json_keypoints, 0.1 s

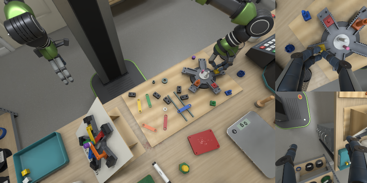R 191 -221 164, 29 0 -96, 96 0 29, 126, tips 0 -75 146, 12 74 147, -12 74 147. L 497 407 69, 18 -2 -98, -64 -76 -10, 0, tips 0 8 145, 12 -9 147, -12 -4 145. Base. Camera 685 -86 697, -40 15 -90, 50 86 -8
{"right": {"points": [156.1, -220.6, 278.5, 121.5, -220.4, 142.3, 261.1, -220.6, 185.3], "thumb": [0.0, -74.9, 145.6], "index": [11.5, 73.7, 146.7], "middle": [-11.5, 73.7, 146.7]}, "left": {"points": [475.8, 408.8, 186.6, 491.0, 399.2, 67.5, 503.7, 414.5, 69.6], "thumb": [0.0, 8.0, 145.4], "index": [11.5, -9.4, 146.6], "middle": [-11.5, -4.2, 144.8]}, "base": [0.0, 0.0, 0.000]}

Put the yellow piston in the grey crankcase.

{"right": {"points": [155.8, -220.5, 278.5, 121.4, -220.3, 142.3, 261.0, -220.5, 185.4], "index": [11.5, 73.6, 146.8], "middle": [-11.5, 73.6, 146.8]}, "left": {"points": [478.6, 408.3, 187.3, 489.9, 399.2, 67.7, 503.1, 414.9, 69.6], "thumb": [0.0, 4.0, 143.5], "index": [11.5, -2.4, 143.8], "middle": [-11.5, -4.1, 144.6]}, "base": [-0.1, 0.2, 0.000]}
